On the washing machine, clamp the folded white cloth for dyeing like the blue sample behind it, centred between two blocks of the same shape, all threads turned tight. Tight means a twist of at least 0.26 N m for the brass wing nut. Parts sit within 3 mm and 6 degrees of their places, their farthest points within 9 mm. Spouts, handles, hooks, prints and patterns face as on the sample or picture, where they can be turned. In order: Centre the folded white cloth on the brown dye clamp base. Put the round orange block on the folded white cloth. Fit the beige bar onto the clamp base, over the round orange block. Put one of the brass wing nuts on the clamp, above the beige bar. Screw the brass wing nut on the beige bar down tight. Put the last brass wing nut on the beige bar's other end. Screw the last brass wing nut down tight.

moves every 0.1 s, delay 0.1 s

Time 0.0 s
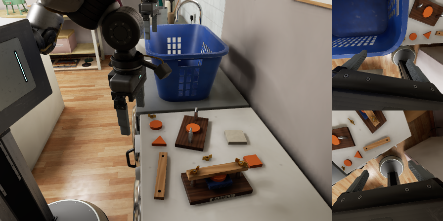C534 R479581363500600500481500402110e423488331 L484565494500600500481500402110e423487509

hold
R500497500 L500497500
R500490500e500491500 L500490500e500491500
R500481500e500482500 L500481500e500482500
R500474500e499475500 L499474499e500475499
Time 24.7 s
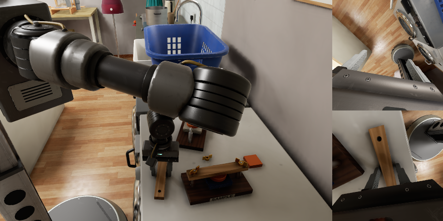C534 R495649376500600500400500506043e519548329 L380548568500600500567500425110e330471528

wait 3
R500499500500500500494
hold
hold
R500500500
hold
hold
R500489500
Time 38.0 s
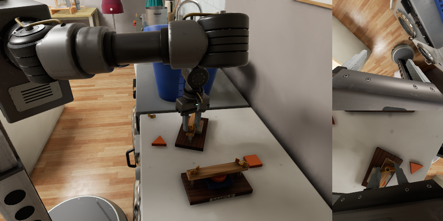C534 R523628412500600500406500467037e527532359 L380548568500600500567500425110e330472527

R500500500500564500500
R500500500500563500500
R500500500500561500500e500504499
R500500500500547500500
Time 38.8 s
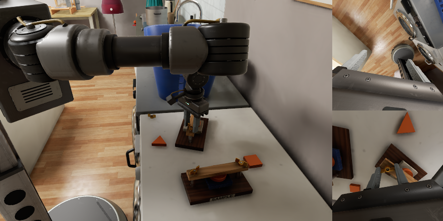C534 R523628412500600500445500583037e527536357 L380548568500600500567500425110e330471527

R500500500500523500500
R500500500500537500500e500500500
R500500500500552500500
R500500500500561500500e500497500
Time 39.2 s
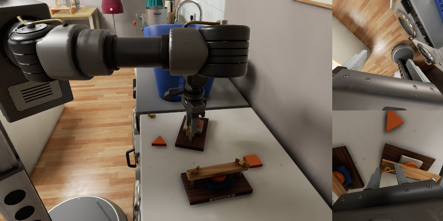C534 R523628413500600500484500599037e527536357 L380548568500600500567500425110e330471528

R500500500500563500500e500493501
R500500500500564500500
R500500500500564500500
R500500499500563500500
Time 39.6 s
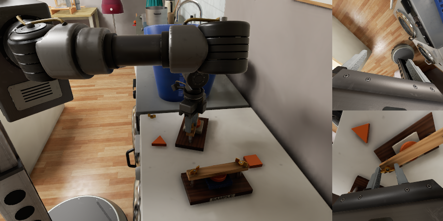C534 R523628413500600500564500577037e527535357 L380548568500600500567500425110e330471528

R500500499500561500500e499504500
R500500499499548500500
R500500500500533500500
R500500500500523500500e500498501
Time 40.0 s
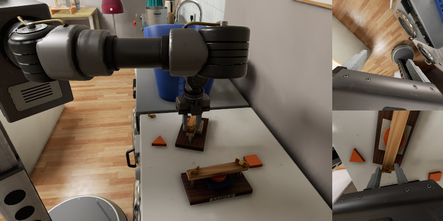C534 R523628413500600500599500510037e527537357 L380548568500600500567500425110e330471528

R500500500500521500500e500492503
R500500500500521500500
R500500500500524500500
R500500500500537500500e500500500
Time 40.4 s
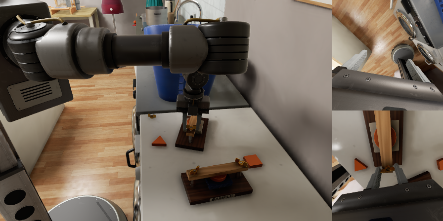C534 R523628413500600500599500485037e527535357 L379548568500600500567500425110e330471528

R500500500500552500500
R500500500500561500500
R499500500500560500500
R499500500500540500500
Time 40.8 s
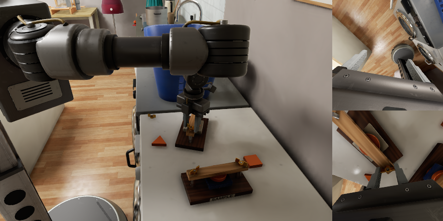C534 R523628413500600500566500425037e527536357 L380548568500600500567500425110e330471528

hold
R500500500
hold
hold
R500500500500500500510
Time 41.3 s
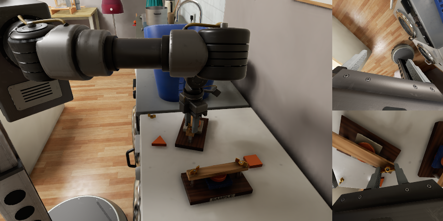C534 R523628413500600500546500411037e527537357 L380548568500600500567500425110e330471528

R500500500500500500509
hold
hold
R499497500500488500500e500493501
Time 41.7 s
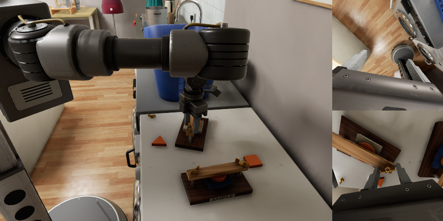C534 R523628413500600500546500411046e527537357 L380548568500600500567500425110e330471528

R499493500500465500500
R500492500500446500500
R500495500500439500500
R500498500500438500500e500495501
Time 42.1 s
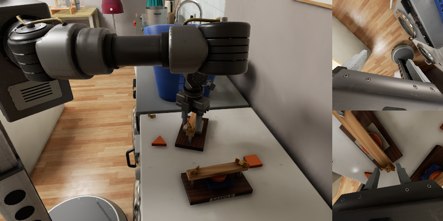C534 R523626413500600500583500444046e527535357 L379548568500600500567500425110e330471528

R500500499500439500500
R500500500500438500500
R500500500500438500500e499495504
R500500500500438500500
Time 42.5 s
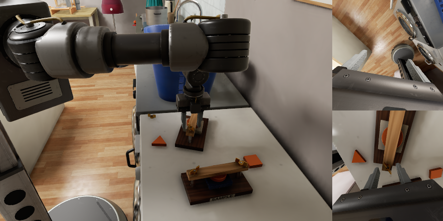C534 R523626413500600500597500524046e527534357 L380548568500600500567500425110e330471528

R500499500500438500500
R500499500500438500500e500495502
R500500500500438500500
R500500500500438500500
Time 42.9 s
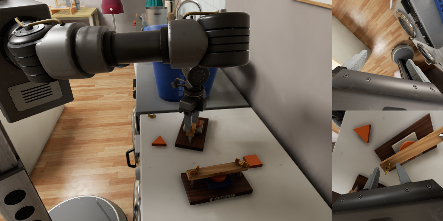C534 R523626413500600500546500589046e527532358 L380548568500600500567500425110e330471527

R500500500500438500500e500495501
R500500500500437500500
R500500500500438500500
R500500500501438500500e499494502
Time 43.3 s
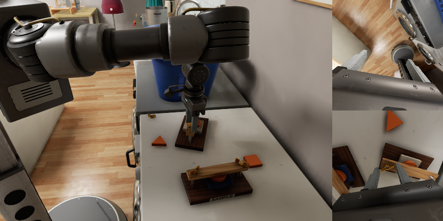C534 R523626413500600500455500589046e527530359 L380548568500600500567500425110e330471528

R500500499501438500500
R499500499500438500500
R499499500500438500500
R500500500500451500460
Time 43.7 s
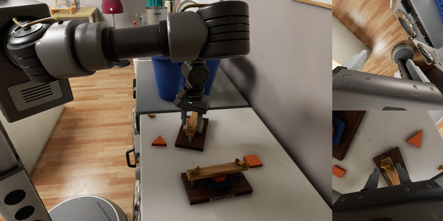C534 R522626412500600500406500535046e527528359 L380548568500600500567500425110e330471528

R500500500500473500460
R500500500500491500460
R500500500500499500473
hold
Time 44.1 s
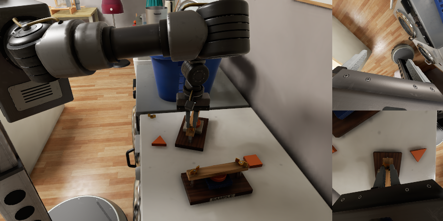C534 R522626413500600500400500501003e527527360 L380548568500600500567500425110e330471528

hold
R500500500500513500500e500498501
R500500500500535500500
R500500500500554500500
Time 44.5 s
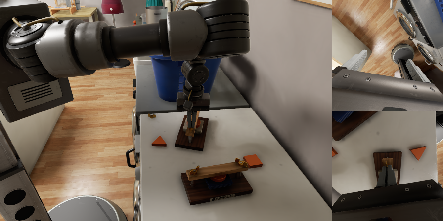C534 R522626413500600500401500513002e527527360 L380548568500600500567500425110e330471528

R500500500500562500500e500504499
R500500500500554500500
R500500500500539500500
R500500500500527500500
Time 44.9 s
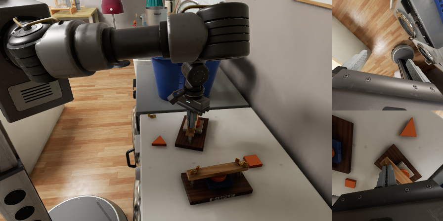C534 R522626413500600500436500576002e527528359 L380548568500600500567500425110e330471528

R500500500500522500500
R500500500500521500500
R500500500500521500500
R500500500500529500500
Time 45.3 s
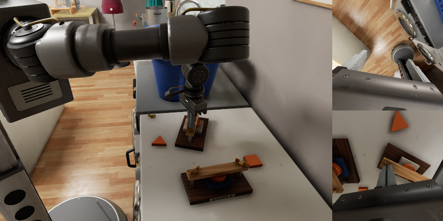C534 R522626413500600500466500594002e527530359 L380548568500600500567500425110e330471528

R500500500500544500500e500501500
R500500500500556500500
R500500500500561500500
R500500500500562500500
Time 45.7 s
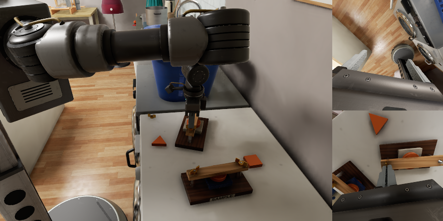C534 R522626413500600500523500597002e527530358 L380548568500600500567500425110e330471528

R500500500500562500500e500503500
R500500500500554500500
R500500500500539500500
R500500500500527500500
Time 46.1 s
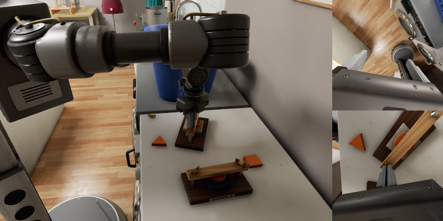C534 R522626413500600500584500554002e527532358 L380548568500600500567500425110e330471528

R500500500500522500500
R500500500500521500500
R500500500500521500500
R500500500500529500500e500501500
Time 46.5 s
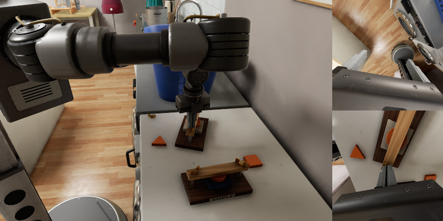C534 R522626413500600500598500522002e527534357 L380548568500600500567500425110e330471528

R500500500500544500500
R500500500500556500500
R500500500500561500500e500502500
R500500500500562500500
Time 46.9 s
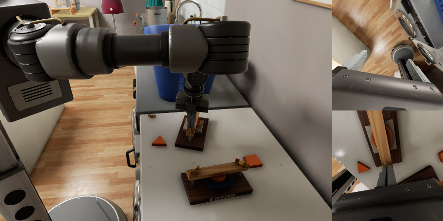C534 R522626413500600500594500465002e527535357 L380548568500600500567500425110e330471528

R500500500500562500500
R500500500500550500500
R500500500500528500500
hold
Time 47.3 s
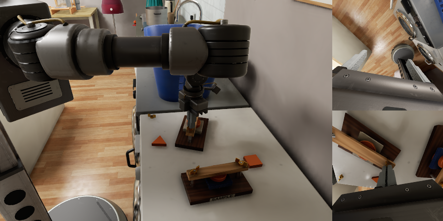C534 R523626413500600500546500411002e527536357 L380548568500600500567500425110e330471528

hold
hold
R500500500500500500540
R500500500500500500540
R500500500500500500540
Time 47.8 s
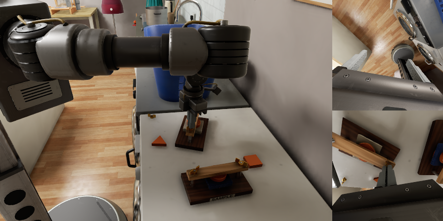C534 R523626413500600500543500410004e527536357 L380548568500600500567500425110e330471528

R500500500500500500535
hold
hold
hold
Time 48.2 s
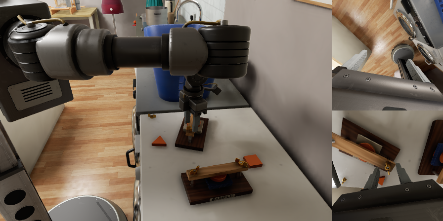C534 R523626413500600500543500410046e527536357 L380548568500600500567500425110e330471528

hold
R500500500500486500500e500496501
R500500500500463500500
R500500500500444500500
R500499500500436500500e500496500
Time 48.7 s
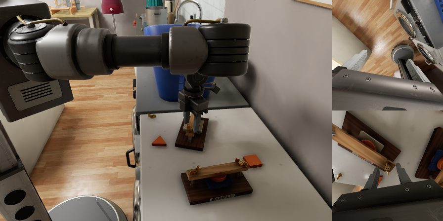C534 R523626413500600500561500421046e527535357 L380548568500600500567500425110e330471528

R500500500500434500500
R500500500500434500500e500494501
R499500500500435500500
R499499500500435500500
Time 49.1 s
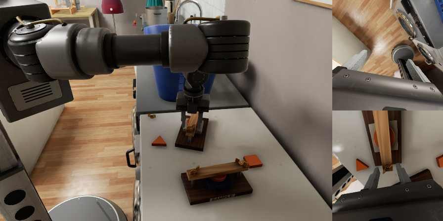C534 R523626413500600500600500496046e527534357 L380548568500600500567500425110e330471528

R500500500500435500500e500494501
R500500500500435500500
R500500500500435500500
R500500500500435500500
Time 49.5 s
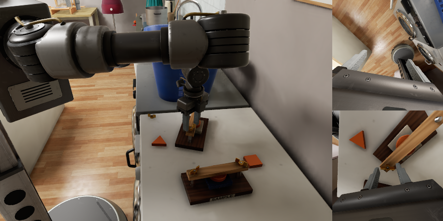C534 R522626413500600500567500575046e527532358 L380548568500600500567500425110e330471528

R500500499500434500500e500494501
R500500499500434500500
R500499500500435500500
R500500500500435500500e500494501
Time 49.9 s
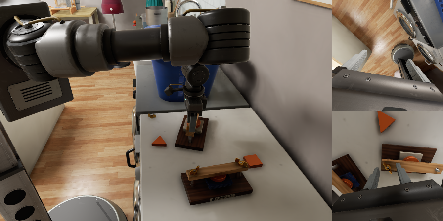C534 R522626412500600500484500599046e527530359 L380548568500600500567500425110e330471528

R500499500501435500500
R500500500500435500500
R500500500500435500500e499493504
R500500500500435500500e500499500
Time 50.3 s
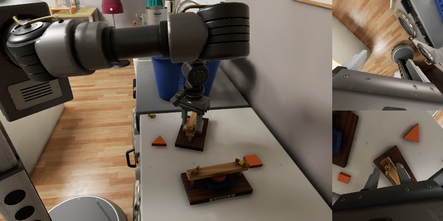C534 R522626413500600500408500540046e527528360 L380548568500600500567500425110e330471528

R500499500500434500500
R500500500500434500500
R500500500500435500500
R500500500500435500500
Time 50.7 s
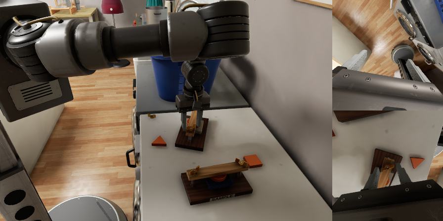C534 R522626413500600500407500464046e527528360 L380548568500600500567500425110e330471528

R500500500500434500500
R500500500500435501500
R500500500500449501460e499494503
R500500500500472500460
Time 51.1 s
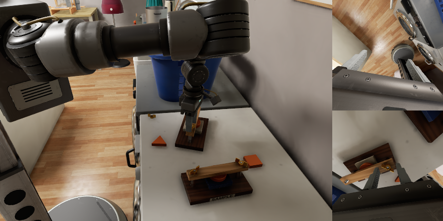C534 R523626413500600500469500405046e527527360 L380548568500600500567500425110e330471528

R500500499500490500460
R499499500500499500470
hold
R500500500
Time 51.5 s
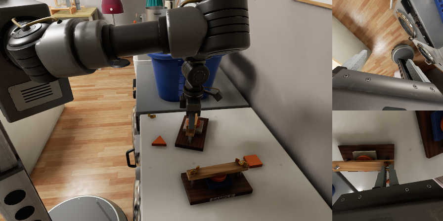C534 R523626413500600500494500400003e527526361 L380548568500600500567500425110e330471528

hold
hold
R500500500500513500500
R500500500500536500500
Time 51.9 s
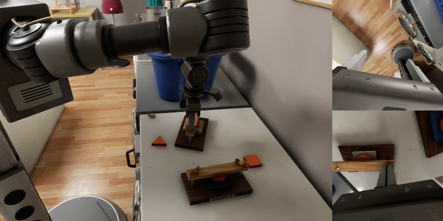C534 R522626413500600500492500400002e527526361 L380548568500600500567500425110e330471528

R500500500500556500500
R500500500500564500500
R500500500500565500500e500504499
R500500500500565500500
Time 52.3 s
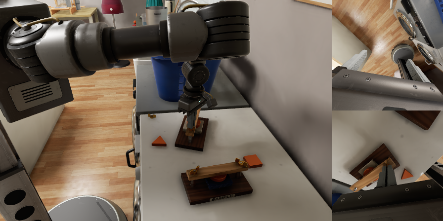C534 R522626412500600500427500431002e527528359 L380548568500600500567500425110e330471528

R500500500500565500500
R500500500500565500500
R500500501500566500500e500503501
R500500500500565500500
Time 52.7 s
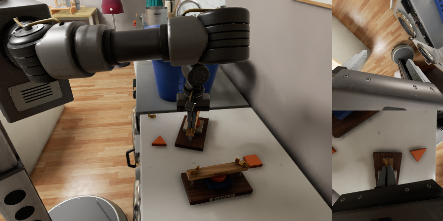C534 R522626412500600500401500513002e527530358 L380548568500600500567500425110e330471527

R500500500499565500500
R500500500499565500500
R500500500500565500500e500504500
R500500500500566500500
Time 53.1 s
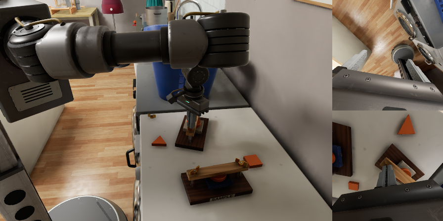C534 R522626413500600500457500590002e527532358 L380548568500600500567500425110e330471528

R500500500500565500500
R500500500500565500500
R500500499500565500500e500502499
R500500499500566500500
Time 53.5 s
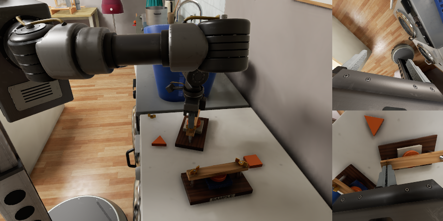C534 R522627413500600500532500595002e527534357 L380548568500600500567500425110e330471528

R500500500500565500500
R500500500500565501500e500503499
R500500500500565501500e500494501
R500500500500565500500
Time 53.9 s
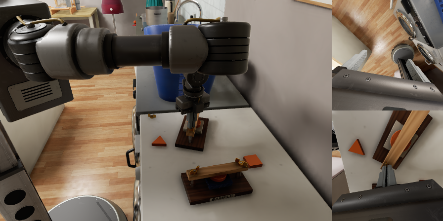C534 R523627413500600500594500535002e527535357 L380548568500600500567500425110e330471528

R499500500500565500500
R499500500500565500500e500502500
R500500500500565500500
R500500500500565500500
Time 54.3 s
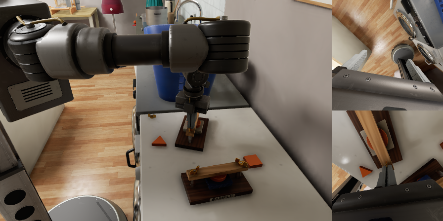C534 R523627413500600500586500450002e527534357 L380548568500600500567500425110e330471528

R500500500500553500500
R500500500500529500500
hold
hold
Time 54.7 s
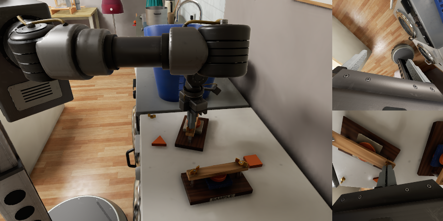C534 R523627413500600500544500410002e527536357 L380548568500600500567500425110e330471528

hold
R500500500500500500540
R500500500500500500540
R500500500500500500540
R500500500500500500539
hold
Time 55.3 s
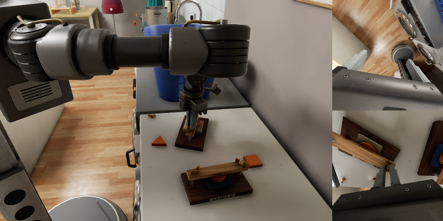C534 R523627413500600500544500410021e527536357 L380548568500600500567500425110e330471528

hold
hold
hold
R499500500500487500500
R500500500500463500500e500495501
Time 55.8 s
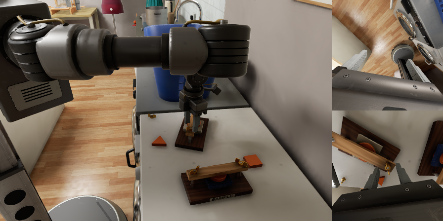C534 R523627413500600500544500410045e527536357 L380548568500600500567500425110e330471528

R500500500500444500500
R500499500500436500500
R499500500500435500500e500495501
R500500500500435500500
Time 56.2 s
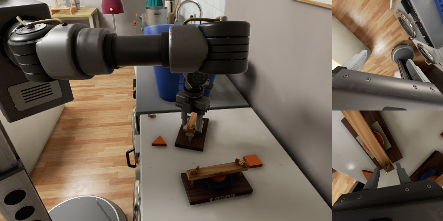C534 R522627413500600500593500464045e527534357 L380548568500600500567500425110e330471528

R500500500500435500500
R500499500500435500500e500495500
R500500499500435500500
R500500499500434500500
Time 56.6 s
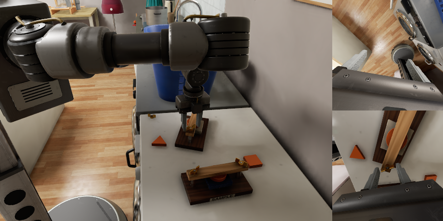C534 R522627413500600500592500539045e527533358 L380548568500600500567500425110e330471528

R500500500500434500500e500495502
R500499500500435500500
R500500500500435500500
R500500500500435500500e499494504
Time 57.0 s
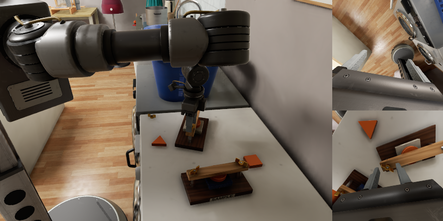C534 R523627413500600500528500596045e527531358 L380548568500600500567500425110e330471528

R500500500500435500500
R500499500500434500500
R500500500500434500500
R500500500500435500500e500494501
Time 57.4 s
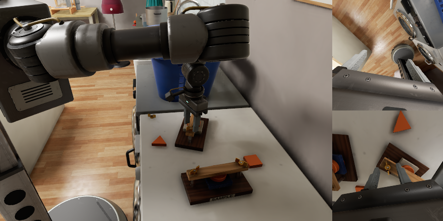C534 R523627413500600500442500582045e527529359 L380548568500600500567500425110e330471528

R500500500500435500500
R500499500500435500500e500502499
R499500500500435500500
R500500499500434501500
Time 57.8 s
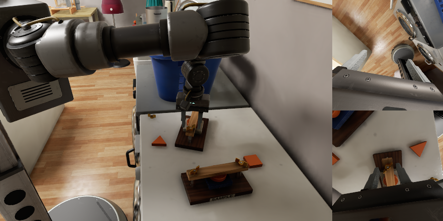C534 R523627413500600500400500508045e527528360 L380548568500600500567500425110e330471528

R500500500500434500500
R500500500500435500500
R500500500500435500500
R500500500500435501500
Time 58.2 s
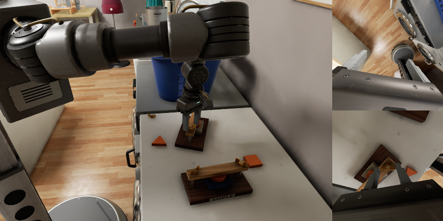C534 R522627413500600500431500427045e527528360 L380548568500600500567500425110e330471528

R500500500500448500460
R500500500500471500460
R500500499500491500460
R500500500500499500460
